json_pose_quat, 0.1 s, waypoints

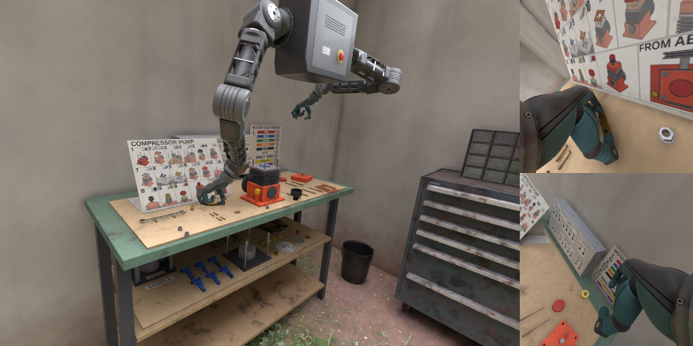R 299 -378 382, 0 1 -100, 91 42 1, 25, tips 16 19 106, 16 75 107, 6 43 74, -10 40 66. L 231 305 4, 0 0 -100, -56 -83 0, 26, tips 16 -19 106, 16 -76 107, 6 -44 71, -10 -40 64. Base. Camera -636 908 425, 68 -70 -24, -70 -71 6
{"right": {"position": [0.299, -0.378, 0.382], "rotation": [0.001, -0.539, -0.842, -0.004], "gripper": 0.025, "thumb": [0.016, 0.019, 0.106], "index": [0.016, 0.075, 0.107], "middle": [0.006, 0.043, 0.074], "ring": [-0.010, 0.040, 0.066]}, "left": {"position": [0.231, 0.305, 0.004], "rotation": [0.001, 0.955, -0.295, 0.001], "gripper": 0.026, "thumb": [0.016, -0.019, 0.106], "index": [0.016, -0.076, 0.107], "middle": [0.006, -0.044, 0.071], "ring": [-0.010, -0.040, 0.064]}, "base": [0.000, 0.000, 0.000]}

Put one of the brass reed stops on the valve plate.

{"right": {"position": [0.299, -0.377, 0.382]}, "left": {"position": [0.230, 0.304, 0.004], "rotation": [0.004, 0.954, -0.299, 0.000], "gripper": 0.011, "thumb": [0.016, -0.021, 0.106], "index": [0.016, -0.073, 0.106], "middle": [0.006, -0.044, 0.069], "ring": [-0.010, -0.040, 0.061]}, "base": [0.000, 0.000, 0.001]}
